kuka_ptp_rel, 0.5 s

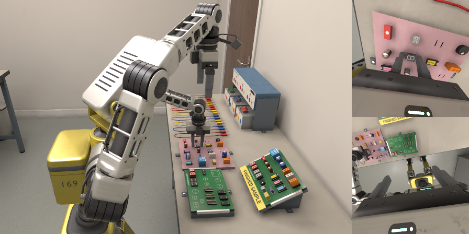R joints 160 -13 -130 48 -7 110 -132, 337 52 476, 0 0 -100, 0 -100 0, 110. L joints 91 76 -106 95 89 -75 -74, 410 436 16, 0 0 -100, 100 -5 0, 34. Torso joints 413. Base. Camera 149 -753 793, 11 88 -46, 99 -12 1

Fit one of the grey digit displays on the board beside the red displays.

R: PTP_REL {A1 -0.04, A2 -0.05, A3 -0.01, A4 -0.09, A5 -0.01, A6 0.03, A7 0.00}
L: PTP_REL {A1 -0.21, A2 -0.20, A3 0.00, A4 -0.31, A5 0.03, A6 0.16, A7 -0.11}
L: GRIP(0.0)
